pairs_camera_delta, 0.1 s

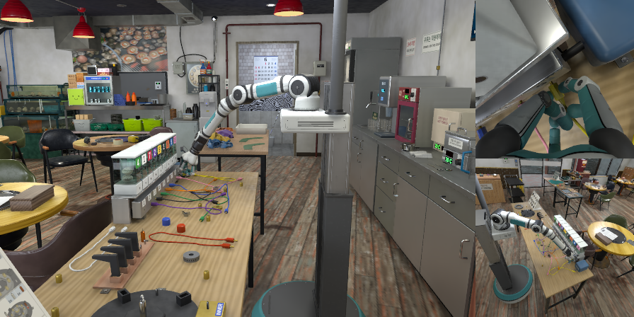R -338 91 2222, -51 83 22, 86 51 3, 39, tips 0 28 100, 14 3 142, 16 22 108, -16 22 109, -13 3 141. Base. Camera 1418, -1 -98 -21

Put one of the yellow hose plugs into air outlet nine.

position x=-4 y=+0 z=+0 rotation rx=+0.1 ry=-0.1 rz=+0.1 grip=-1 thumb thumb_x=+0 thumb_y=+0 thumb_z=-1 index index_x=+8 index_y=-6 index_z=+0 middle middle_x=+0 middle_y=+0 middle_z=+0 ring ring_x=+0 ring_y=+0 ring_z=+0 little little_x=-8 little_y=-6 little_z=+0 | base forward=+0 left=+0 turn_left=+0.0
